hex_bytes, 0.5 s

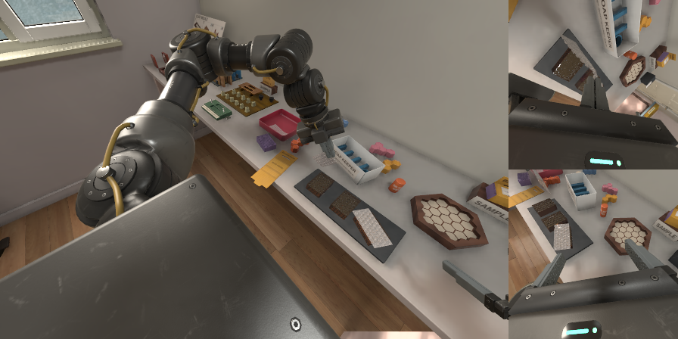R 433 371 97, 1 56 83, 96 -23 14, 110. L 224 370 393, 52 84 -13, 82 -54 -20, 1. Base. Camera 520, 0 75 66, 100 0 0

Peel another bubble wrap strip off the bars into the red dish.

80080080080080080000084D942665800800800FFF800800800
